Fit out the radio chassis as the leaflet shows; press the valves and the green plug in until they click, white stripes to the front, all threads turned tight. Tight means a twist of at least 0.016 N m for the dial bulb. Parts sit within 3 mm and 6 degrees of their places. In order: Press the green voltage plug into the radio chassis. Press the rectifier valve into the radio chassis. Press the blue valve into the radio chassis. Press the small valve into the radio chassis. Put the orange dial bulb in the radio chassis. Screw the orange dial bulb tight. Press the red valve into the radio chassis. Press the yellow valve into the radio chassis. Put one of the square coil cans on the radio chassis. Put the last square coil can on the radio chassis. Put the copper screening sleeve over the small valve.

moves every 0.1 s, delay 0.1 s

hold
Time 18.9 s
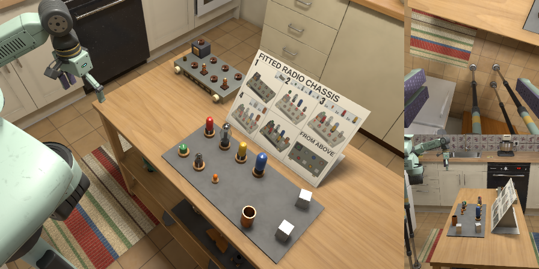C550 R414655420500600500585500448120e340624377

Re500505504
Re499512510
hold
Re500506505
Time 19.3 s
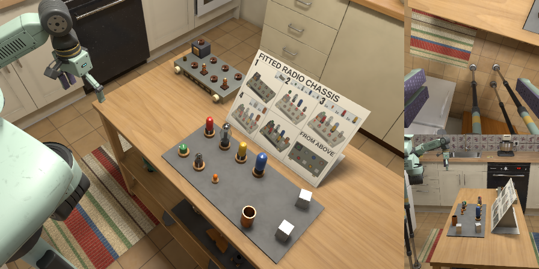C550 R414655420500600500585500448120e340626379

hold
hold
hold
B502501501
B510505503
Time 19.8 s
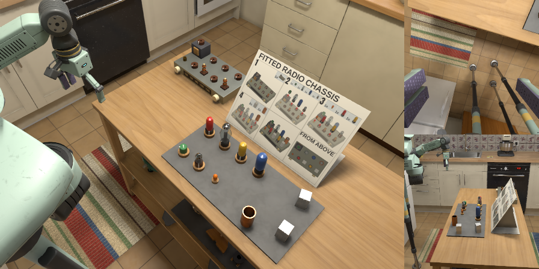C550 R414655420500600500585500448120e340628380

B522511506
B535517510
B545522513
B552525515
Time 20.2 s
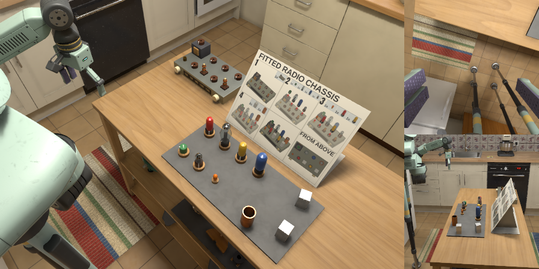C550 R413655429500600500586500449120e340628389

B556528517
B558529518
B556528517
B552526515
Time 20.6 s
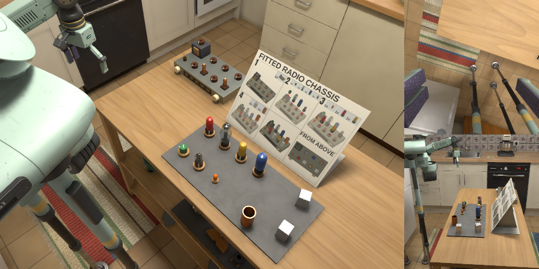C550 R408656457500600500589500454120e337628412

B545522513
B534517510
B524512508
B512506504
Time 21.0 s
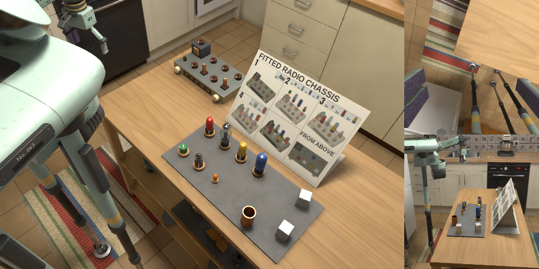C550 R403656479500600500590500457120e334628432

hold
hold
hold
hold
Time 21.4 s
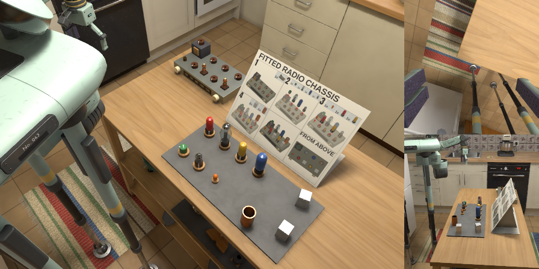C550 R402655482500600500591500458120e334628435

hold
hold
R505502495500501500460
R512505490500503500460
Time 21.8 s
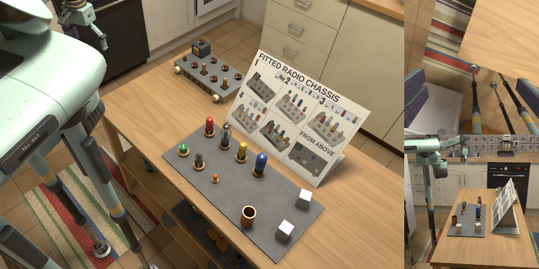C550 R402655482500600500591500458120e334628434

R523508481500505500460
R532511473500507500460e506494508
R538514467500508500460e509490510
R541516464500509500460e513488515
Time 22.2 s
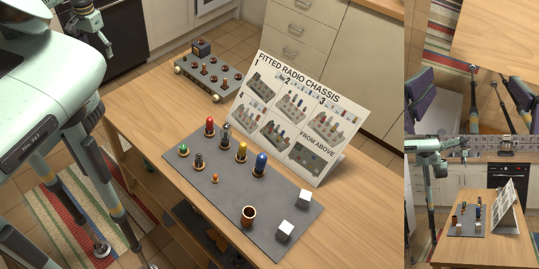C550 R411659475500600500588500452099e335627437

R542516464499509500460e516490522
R542515464499509499460e522497535
R543515464499509499468e527495538
R543515464499509499500e534494541
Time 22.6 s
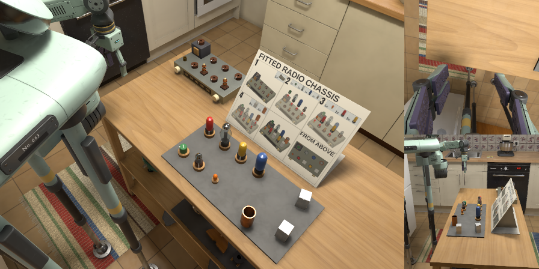C550 R429665460499600501581501441062e342623446

R542516464499509499500e544503551
R542516464499509499500e555510559
R543516464499509499500e564507555
R543516464500509499500e573506547
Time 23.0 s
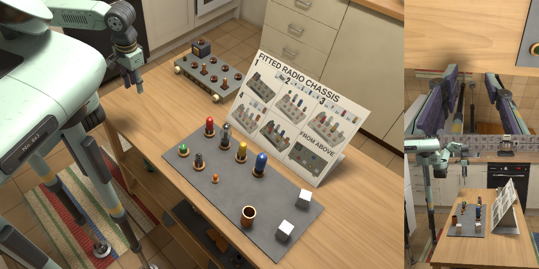C550 R446672446499600500572501431039e360622467

R542518464500509499500e579509541
R542520464499509499500e583512533
R541522466499508499500e582512522
R540525467500508499500e582518516
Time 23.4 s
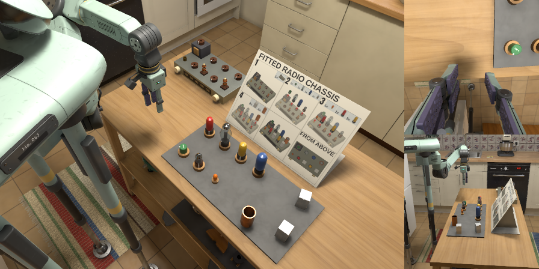C550 R464679431499600500563501422039e392625485

R538530468500508499500e575516508
R534534471499507499500
R526535478500505499500
R517532486500504499500
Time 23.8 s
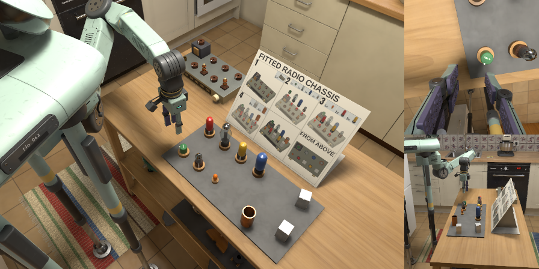C550 R480692418499600500554501416039e423630488

R509525493
R504517498
R501508500
hold
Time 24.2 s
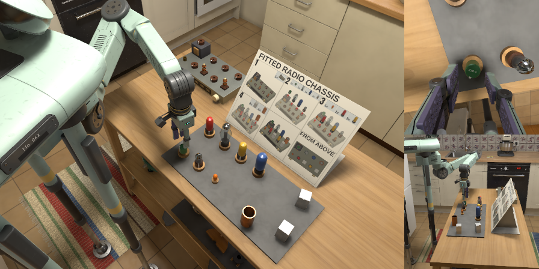C550 R484702414499600500551500414039e433633487

R500500500
hold
R500501500
R500506499500498500500
R499512499500496500500
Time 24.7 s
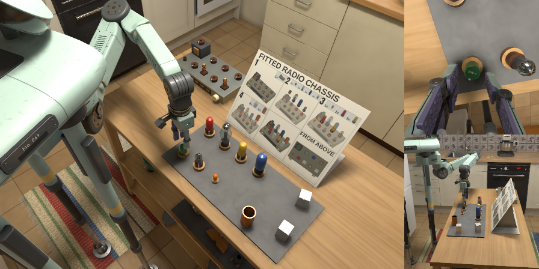C550 R485703414500600500551500414039e433633487

R499518499
R500521499
R500518500
R500511500
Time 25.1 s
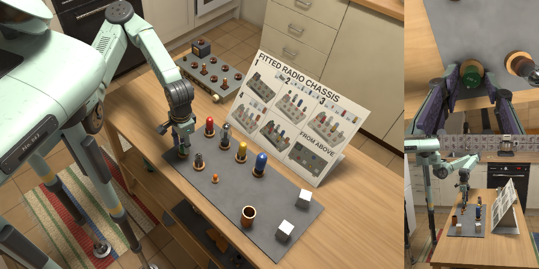C550 R484711413500600500554500416039e435635488

R500504500
R500501500
hold
R500500500500500500477
hold
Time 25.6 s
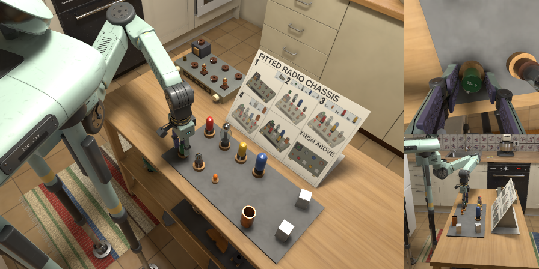C550 R484713414500600500554500416040e435636488

hold
hold
hold
hold
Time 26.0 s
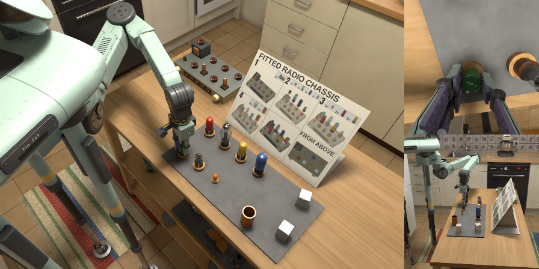C550 R484713413500600500554500416026e435636488

hold
hold
hold
hold
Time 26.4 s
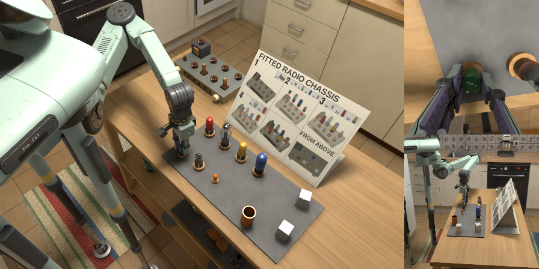C550 R484713413500600500554500416026e435636488

R500493500
R500485502
R501477509500499500500
R502473519500497500500
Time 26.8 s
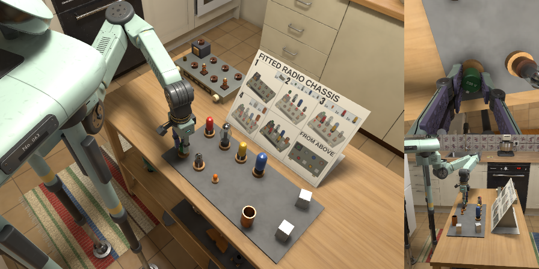C550 R484710414500600500554500416026e434635488

R504475535500495500500
R506481547500494500500
R507486554500493501500
R507489556501493501500
